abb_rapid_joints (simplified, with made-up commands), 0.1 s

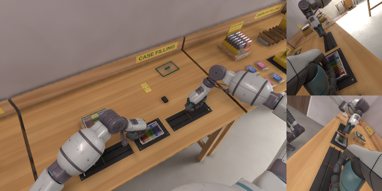R joints 125 83 -93 99 125 -75 -73, 609 -478 37, -3 0 -100, 10 99 0, 0, tips 24 45 133, 27 72 135, 9 54 93. L joints 108 29 -72 110 85 -67 -11, 627 -112 32, -2 1 -100, -4 100 1, 0, tips 24 -51 133, 28 -66 135, 9 -55 79. Torso joints 283. Base. Camera 200 160 1025, 51 -35 -79, -53 -85 3
T_ROB_R: MoveAbsJ [125.1,83.1,-92.8,99.0,125.2,-75.5,-73.3], v10, fine, tool0;
T_ROB_R: g_MoveTo 0.0;
T_ROB_R: Set_thumb [24.1,44.7,133.1];
T_ROB_R: Set_index [26.9,72.2,135.4];
T_ROB_R: Set_middle [8.7,54.0,93.3];
T_ROB_L: MoveAbsJ [107.5,29.2,-72.4,109.9,85.2,-67.2,-11.2], v10, fine, tool0;
T_ROB_L: g_MoveTo 0.0;
T_ROB_L: Set_thumb [24.1,-50.8,132.9];
T_ROB_L: Set_index [27.7,-66.0,135.1];
T_ROB_L: Set_middle [8.9,-55.5,79.0];
Set_torso [283.0];
Set_base [0.0,0.0,0.0];

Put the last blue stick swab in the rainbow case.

T_ROB_R: MoveAbsJ [124.9,84.6,-92.8,94.7,126.0,-78.4,-78.5], v300, fine, tool0;
T_ROB_R: Set_thumb [24.2,44.0,133.0];
T_ROB_R: Set_index [26.7,72.2,135.3];
T_ROB_R: Set_middle [8.7,54.0,93.4];
T_ROB_L: MoveAbsJ [108.2,23.4,-73.7,106.9,82.3,-66.5,-8.2], v400, fine, tool0;
T_ROB_L: Set_thumb [25.1,-55.3,130.4];
T_ROB_L: Set_index [28.3,-62.0,133.1];
T_ROB_L: Set_middle [8.9,-55.3,78.9];
Set_base [-0.1,0.0,0.0];
